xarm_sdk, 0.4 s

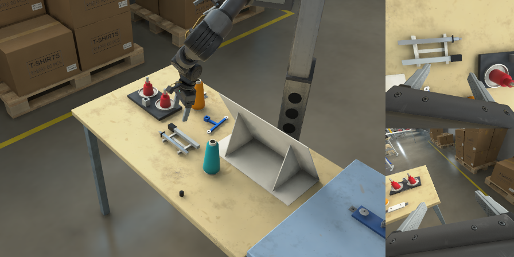R 461 -277 252, 69 58 -42, 67 -73 10, 110. L 326 442 116, 18 9 -98, 68 -73 6, 85. Camera -158 1782 1211, 23 -73 -64, -95 -31 1
right.set_servo_cartesian([461.2, -277.2, 251.5, 166.2, -64.2, 55.2])
right.set_gripper_position(850)
left.set_servo_cartesian([326.4, 441.6, 115.5, 176.8, -11.0, 43.2])
left.set_gripper_position(660)

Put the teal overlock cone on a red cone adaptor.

right.set_servo_cartesian([461.4, -277.2, 251.4, 166.3, -64.2, 55.2])
left.set_servo_cartesian([259.2, 517.8, 132.7, 184.4, -12.5, 78.2])
